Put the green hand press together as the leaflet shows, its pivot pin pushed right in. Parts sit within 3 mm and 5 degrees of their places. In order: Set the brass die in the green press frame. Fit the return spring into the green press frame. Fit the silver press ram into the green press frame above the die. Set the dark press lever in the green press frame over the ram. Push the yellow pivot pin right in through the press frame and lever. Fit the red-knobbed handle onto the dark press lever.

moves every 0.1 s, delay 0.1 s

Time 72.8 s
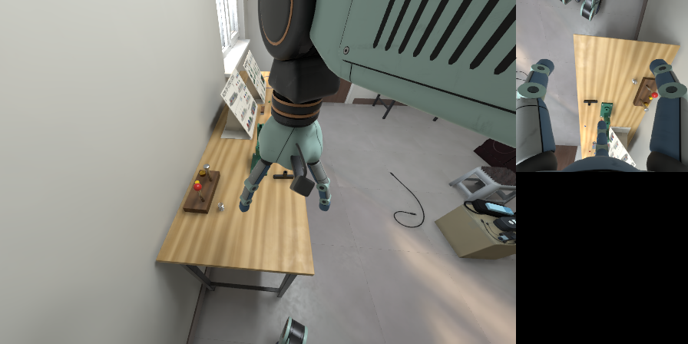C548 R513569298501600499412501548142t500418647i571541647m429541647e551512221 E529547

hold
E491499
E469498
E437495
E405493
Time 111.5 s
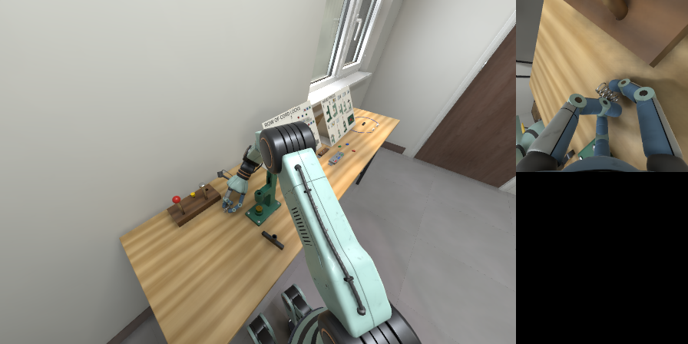C543 R466657359453571447546571553026t500522619i518510649m482510649e516558328 E465542

Ri498499500m502499500
Rt500500499i497498500m503498500
hold
Ri497498500m504498500
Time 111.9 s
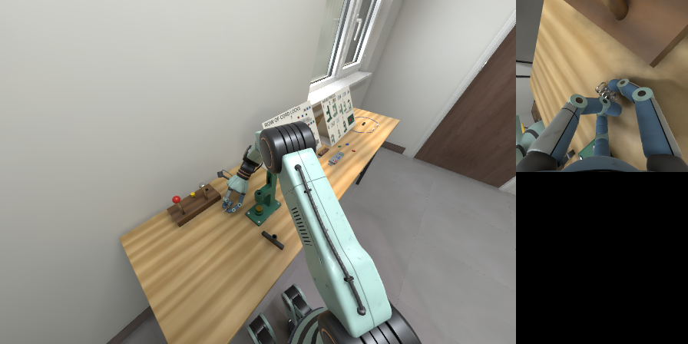C543 R466657359453571447546571553025t500522620i517510649m483510649e516558328 E465542

Rt500500501i496498500
Ri496499500
hold
hold
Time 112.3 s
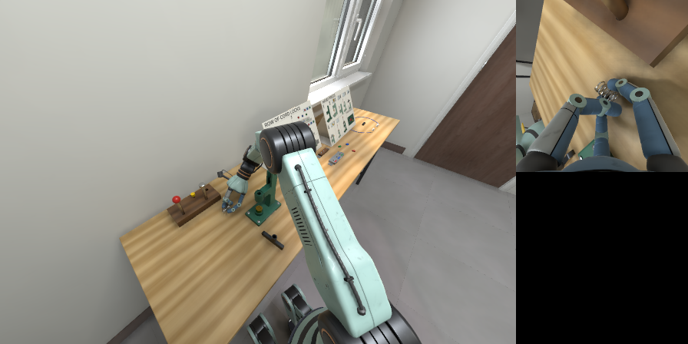C543 R466657359453571447546571553023t500522620i517508651m483508650e516558328 E465542

R500495500
R500489500
R500484500
R500481500
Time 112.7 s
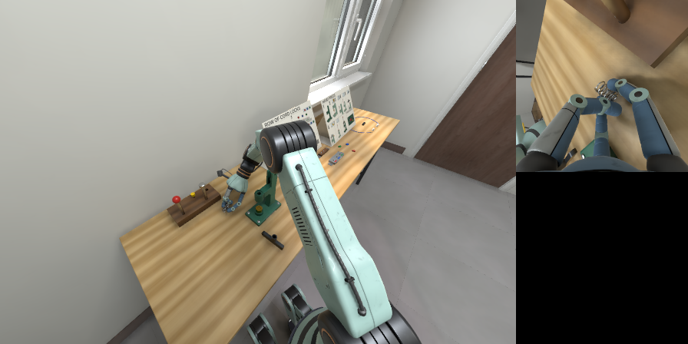C543 R466655359453571447546571553023t500522620i517508651m483508650e516557327 E465542

R500487500
hold
hold
hold
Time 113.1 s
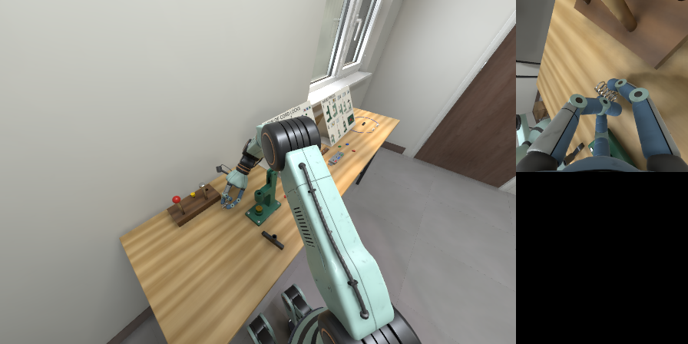C543 R466650359453571447546571553023t500522620i517508651m483508650e517554325 E465542

R503494499504500495500
R505487498508501491500
R507482496511501488500
R508480496512501486500
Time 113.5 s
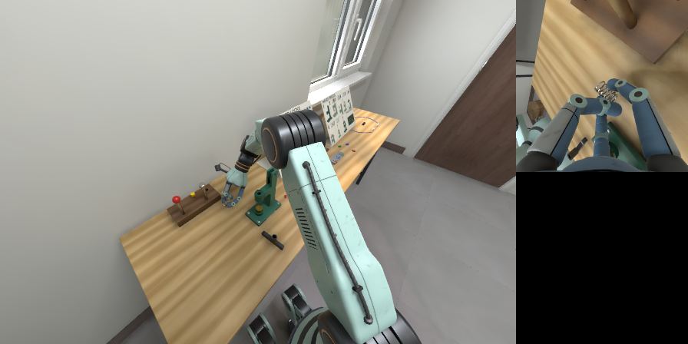C543 R467646358459578453553562558023t500522620i517508651m483508650e517549322 E465542

R509479496513501485500
R509479496513501485500
R509479496513501485500
R508480495512501486500
